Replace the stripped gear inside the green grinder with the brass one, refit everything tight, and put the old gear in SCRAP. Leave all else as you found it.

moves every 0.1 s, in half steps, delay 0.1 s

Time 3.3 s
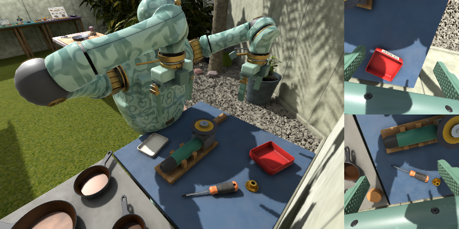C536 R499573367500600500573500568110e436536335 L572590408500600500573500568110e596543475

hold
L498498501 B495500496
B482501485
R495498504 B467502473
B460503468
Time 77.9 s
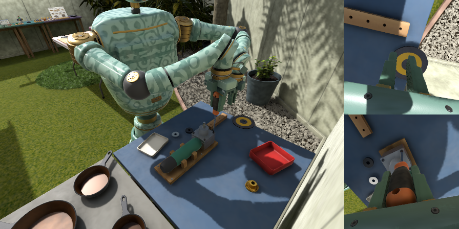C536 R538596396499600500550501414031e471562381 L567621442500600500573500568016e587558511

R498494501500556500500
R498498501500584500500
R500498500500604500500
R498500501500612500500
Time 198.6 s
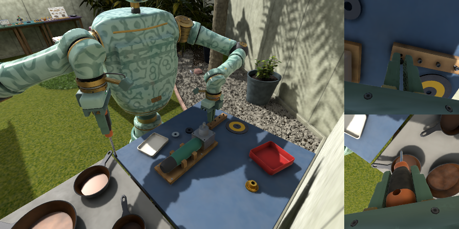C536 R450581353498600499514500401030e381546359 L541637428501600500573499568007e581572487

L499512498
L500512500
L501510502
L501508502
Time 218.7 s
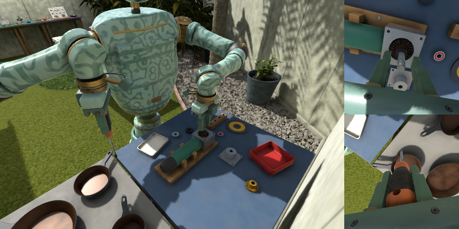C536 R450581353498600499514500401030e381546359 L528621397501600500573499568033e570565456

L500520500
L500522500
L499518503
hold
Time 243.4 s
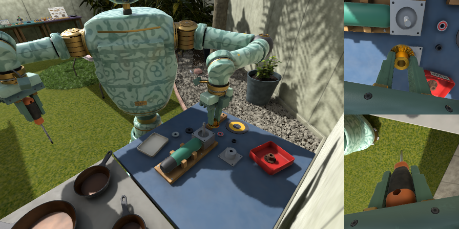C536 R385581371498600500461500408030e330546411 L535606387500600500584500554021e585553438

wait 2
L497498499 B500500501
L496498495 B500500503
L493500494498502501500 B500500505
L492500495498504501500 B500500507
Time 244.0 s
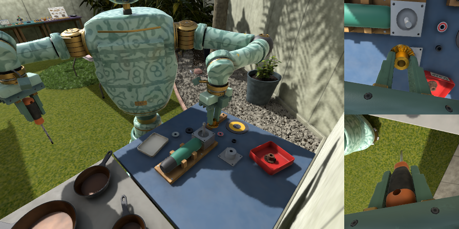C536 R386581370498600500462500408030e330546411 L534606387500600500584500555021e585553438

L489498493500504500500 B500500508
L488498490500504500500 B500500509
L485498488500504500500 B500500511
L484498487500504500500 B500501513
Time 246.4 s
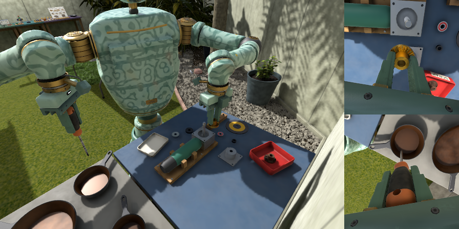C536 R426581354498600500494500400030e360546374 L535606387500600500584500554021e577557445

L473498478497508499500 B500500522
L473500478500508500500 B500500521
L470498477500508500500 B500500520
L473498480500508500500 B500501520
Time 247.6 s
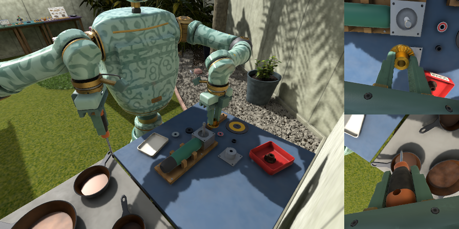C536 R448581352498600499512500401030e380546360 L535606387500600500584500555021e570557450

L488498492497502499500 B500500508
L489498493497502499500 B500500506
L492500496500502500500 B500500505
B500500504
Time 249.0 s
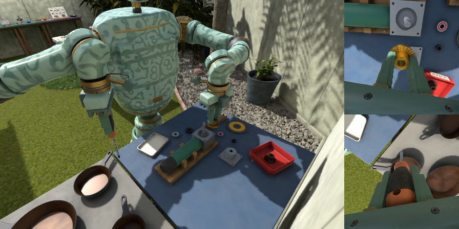C536 R452581352498600499515500401030e383546358 L535606387500600500584500555021e568557451

L475506541500482500500
L469508548500478500500
L475510537502482499500
L486510520503490501500
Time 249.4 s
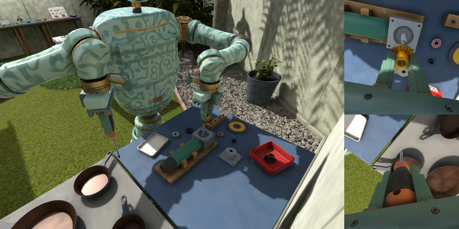C536 R452581352498600499515500401030e383546358 L529608396501600499575500566021e571557454

L495508508
L499508503
hold
hold
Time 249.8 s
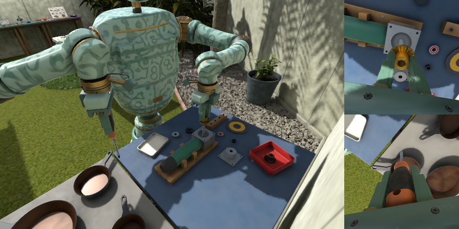C536 R452581352498600499515500401030e383546358 L528610397500600500573499568021e572557454

hold
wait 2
L500504500
L498512501
L498518501
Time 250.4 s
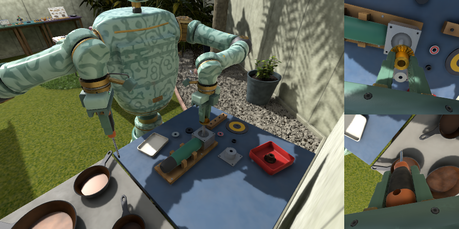C536 R452581352498600499515500401030e383546358 L528611397500600500573500568021e572558454

L500520500
L501520502
L501518502
L500512500
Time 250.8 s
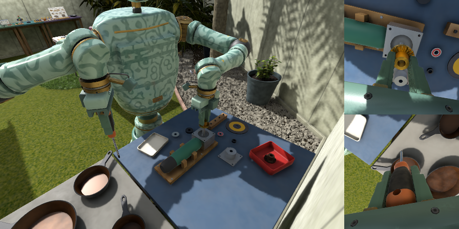C536 R452581352498600499515500401030e383546358 L528615397500600500574500568021e571561455

L500506500
Le498510501
hold
hold
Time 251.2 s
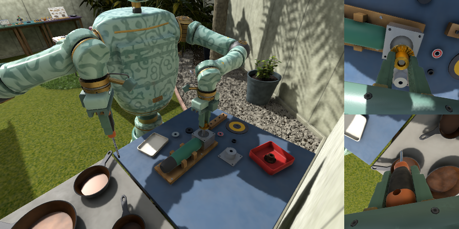C536 R452581352498600499515500401030e383546358 L528617397500600500573500568021e571563455

hold
L498506501
L498516501
L501528502
L501534502
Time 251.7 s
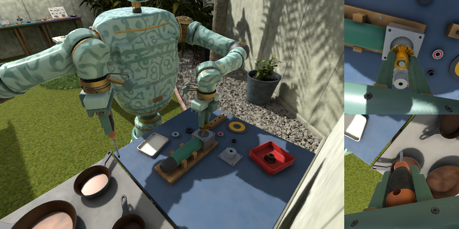C536 R452581352498600499515500401030e383546358 L528618397500600500573499568021e570564455

L500530500
L500524500
L500524500
L500528500
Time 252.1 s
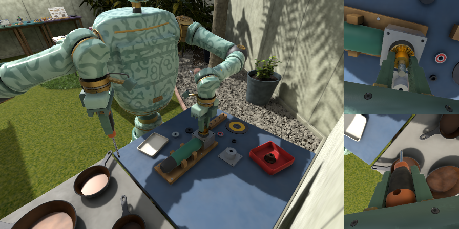C536 R452581352498600499515499401030e383546358 L528624397501600500574499568021e570568456

L500528500
L500528500
L500528500
L500528500
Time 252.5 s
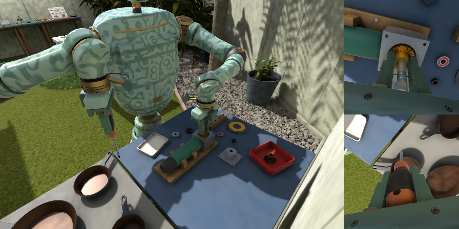C536 R452581352498600499515499401030e383546358 L528628397501600500574499568021e569570456

L501524502
L501528502500498500500
hold
hold
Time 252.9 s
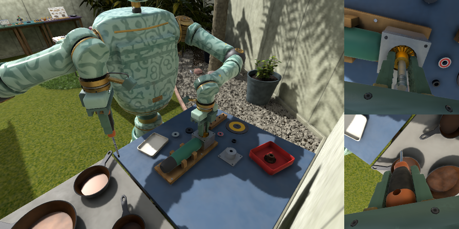C536 R452581352499600499515499401030e383546358 L528630397501600499574500567021e569571456

hold
L501518502
L501512502
L501506502
L501500502501498502514
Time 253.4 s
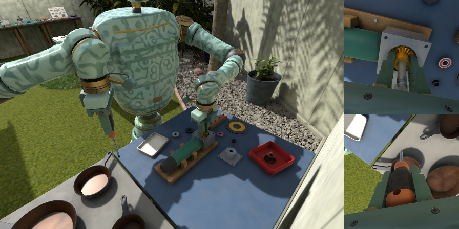C536 R452581352498600499515499401030e383546358 L528630397501600499574500568021e569571456

hold
hold
hold
L498498501
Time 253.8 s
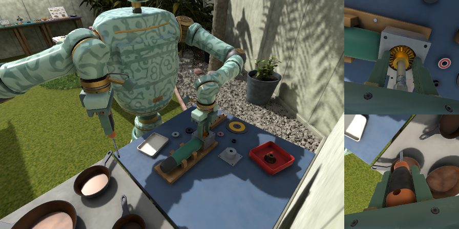C536 R452581352498600499515500401030e383546358 L528630397501600500573500568035e569571456

L498484501500500500500
L500464500
L500444500
L500432500e508460493
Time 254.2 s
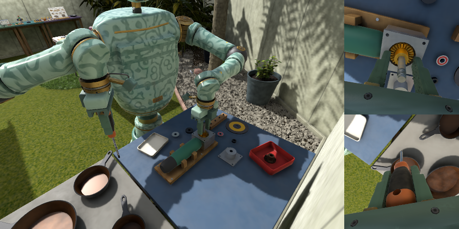C536 R452581352498600499515500401030e383546358 L528625397501600500573500568035e570569456

L500440500
L503456501500500500497
L516478503
L534494505
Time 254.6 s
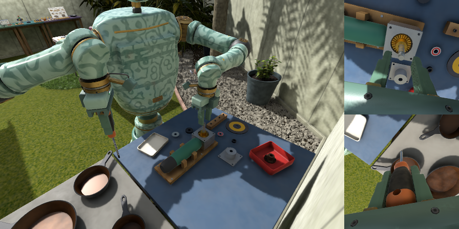C536 R452581352498600499515500401030e383546358 L529613397501600500573500568032e572560456

L565504508
L591514509
L602536511
L602558511e516544549
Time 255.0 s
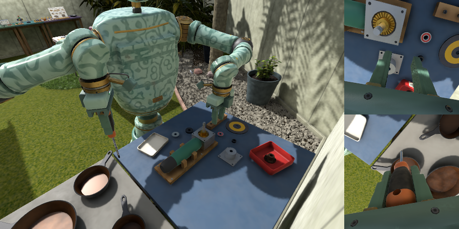C536 R452581352498600499515500401030e383546358 L544615399500600500573500568032e576561462

L591572511
L572576510
L544576505
L517570500
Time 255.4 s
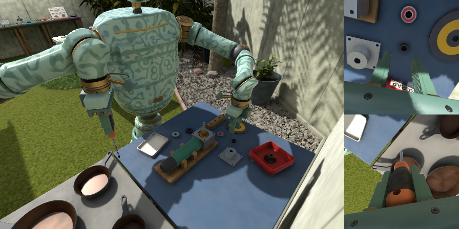C536 R452581352498600499515500401030e383546358 L563631401500600500573500568032e578571471

L502552499
L498528501
L498512501
hold
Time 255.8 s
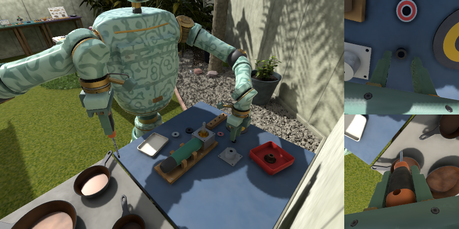C536 R452581352498600499515500401030e383546358 L564641401500600500573500568032e576576471

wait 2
L500498500
L500500500
L500510500
L500520500
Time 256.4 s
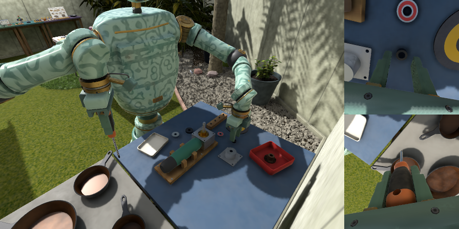C536 R452581352498600499515500401030e383546358 L564642401501600500573500568032e576577471

L500522500
L498518501
hold
hold
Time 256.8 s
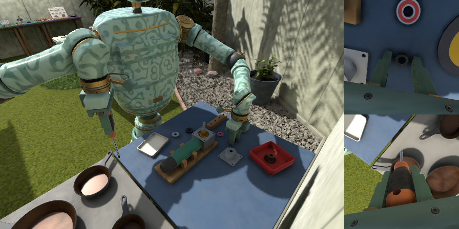C536 R452581352498600499515500401030e383546358 L564646401501600500573500568032e574579471

hold
L500500500500500500468
hold
hold
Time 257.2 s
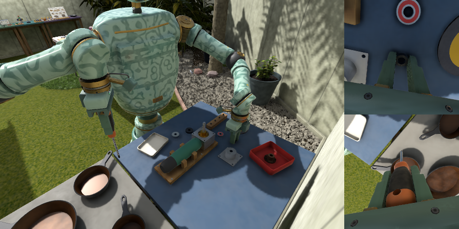C536 R452581352498600499515500401030e383546358 L564646401501600500573500568018e574579471

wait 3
L501486502
L501470502
L500454500
L498440501
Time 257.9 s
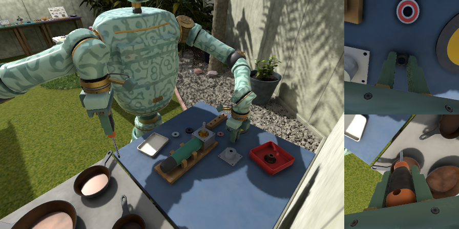C536 R452581352498600499515500401030e383546358 L564642401501600500573500568018e576576471

L485430499
L467426497
L440426494
L416426493
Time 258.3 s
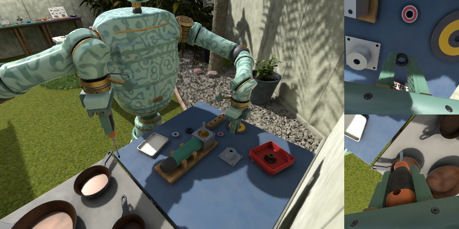C536 R452581352498600499515500401030e383546358 L560628400501600500573500568018e578570470

L401432492
L398444491
L407466492
L421482493e472490459
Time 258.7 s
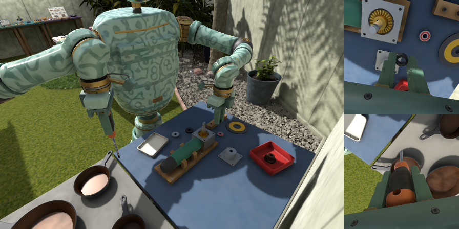C536 R452581352498600499515500401030e383546358 L540614398501600500573499568018e576561461

L449490495e479500473
L476496498
L492502501
L498504501
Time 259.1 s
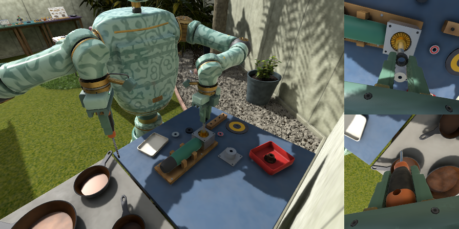C536 R452581352498600499515500401030e383546358 L528612397501600500573500568018e571560455

hold
hold
hold
L500506500
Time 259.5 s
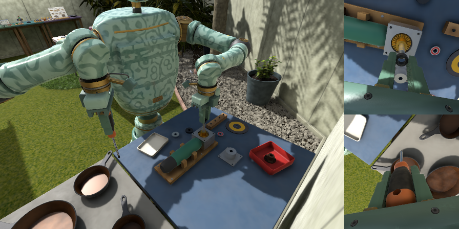C536 R452581352498600499515500401030e383546358 L528612397501600500573500568018e571560455

L500512500
L500518500
L499520503
L499520503
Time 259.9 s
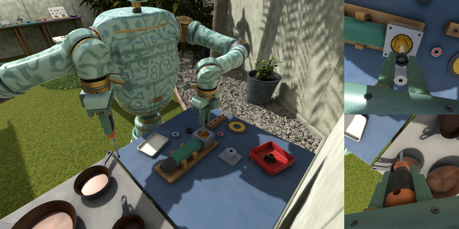C536 R452581352498600499515500401030e383546358 L528616397501600500573500568018e571562455

L500516500
L500512500
L500506500
L499502503
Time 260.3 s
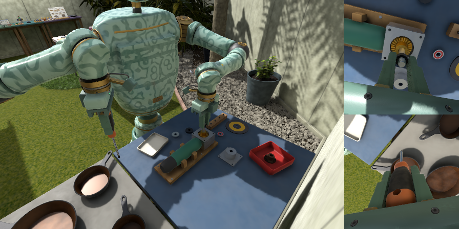C536 R452581352498600499515500401030e383546358 L528619397501600500573500568018e570564455

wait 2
L500498500
L500500500
L500506500
L500514500
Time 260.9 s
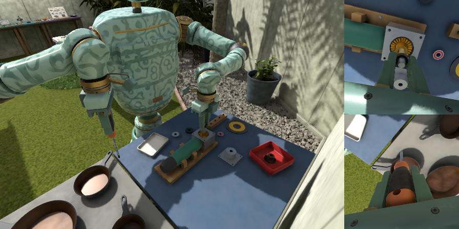C536 R452581352498600499515500401030e383546358 L528619397501600500573500568018e570565455

L498524501
L498532501
L501526502
L500514500
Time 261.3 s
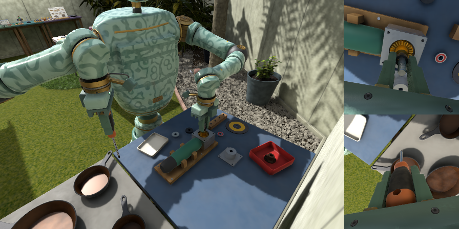C536 R452581352498600499515500401030e383546358 L528624397500600500573500568018e570568456

hold
hold
hold
L501502502500500500514
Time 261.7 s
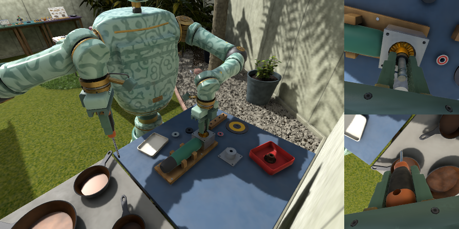C536 R452581352498600499515500401030e383546358 L528626397501600500573500568018e569569456

hold
L500500500
hold
L498490501
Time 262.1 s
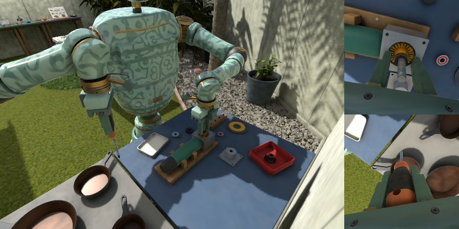C536 R452581352498600499515500401030e383546358 L528626397501600500573500568032e569569456

L499480503
L501466502
L500450500
L500446500e506470493
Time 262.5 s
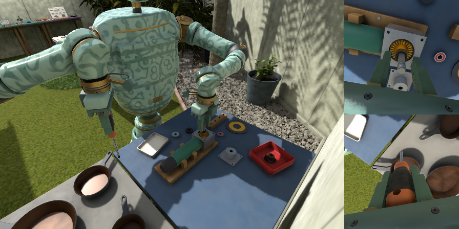C536 R452581352498600499515500401030e383546358 L528621397501600500573500568032e570566456

L498458501
L506476504500500500509
L515490512
L532498522
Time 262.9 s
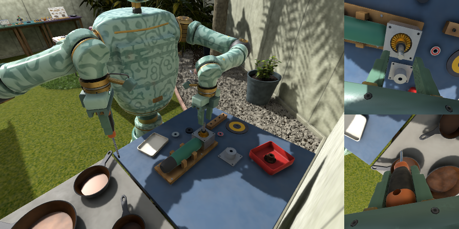C536 R452581352498600499515500401030e383546358 L529613397501600500573500568041e571561455

L553500534
L567510543
L571524548
L564542545
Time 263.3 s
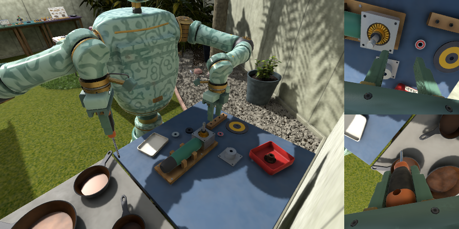C536 R452581352498600499515500401030e383546358 L541615405500600499573500568041e578561465

L549556533e509542552
L530564519
L514568510
L503564503
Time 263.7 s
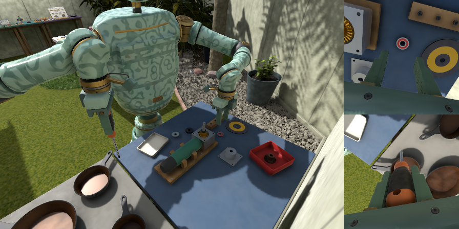C536 R452581352498600499515499401030e383546358 L551629412500600500573500568041e580571477

L500562500
L498548501
L498530501
L500514500
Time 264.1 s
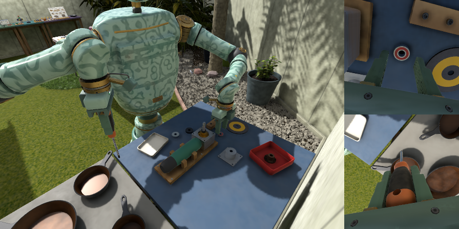C536 R452581352498600499515500401030e383546358 L551640412500600500573500568041e578577478

hold
hold
hold
L501510502
L501522502
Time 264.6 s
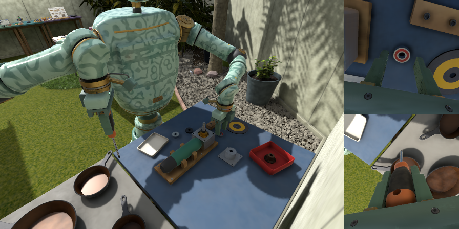C536 R452581352498600499515500401030e383546358 L551641412501600500573500568041e578578478

L500526500
L498520501
L498510501
hold
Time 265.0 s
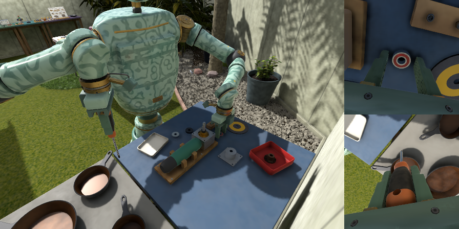C536 R452581352498600499515500401030e383546358 L551646412501600500573500568041e577580478

hold
L500498500500500500460
L500498500500500500460
L500500500500500500460
L500500500500500500490
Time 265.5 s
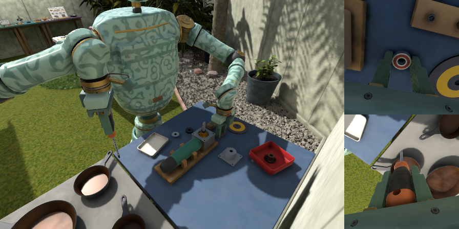C536 R452581352498600499515500401030e383546358 L551646412501600500573500568027e576580478

L501500502500500500490
L501500502500500500490
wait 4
L498486501
L500470500
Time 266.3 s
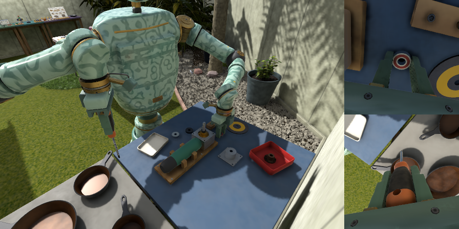C536 R452581352498600499515500401030e383546358 L551646412501600500573499568027e576580478

L500452500
L498440501
L501432502
L498432501
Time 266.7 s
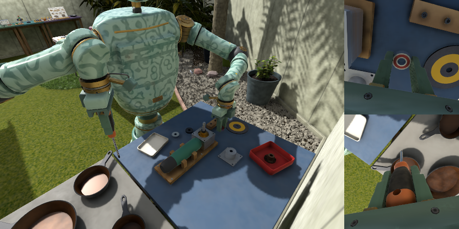C536 R452581352498600499515500401030e383546358 L551635412501600500573500568027e579575478

L486428492
L470426481
L446430464
L425440453e471466423
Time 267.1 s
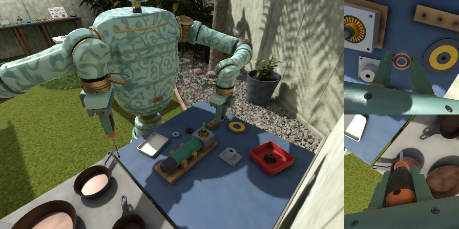C536 R452581352498600499515500401030e383546358 L546619409501600500573500568027e581566474

L420462451e463480422
L428482454e460490434
L450492469
L475494484
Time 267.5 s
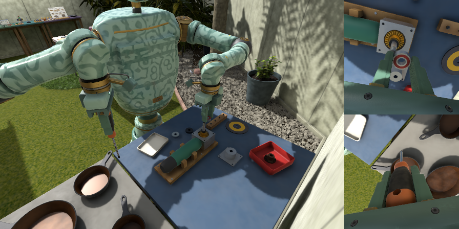C536 R452581352498600499515500401030e383546358 L530612398501600500573499568027e573560457

L492500495
L497504499
hold
hold
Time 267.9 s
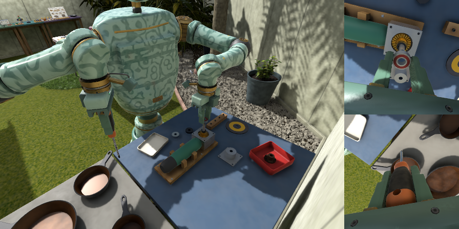C536 R452581352498600499515500401030e383546358 L528612397501600500573500568027e571560455

hold
L501506502
L501512502
L501518502
L499520503
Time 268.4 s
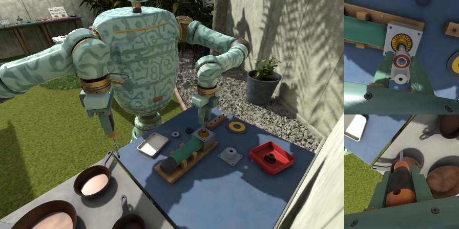C536 R452581352498600499515500401030e383546358 L528614397501600500573500568027e571561455

L498520501
L500518500
L498514501
L501508502
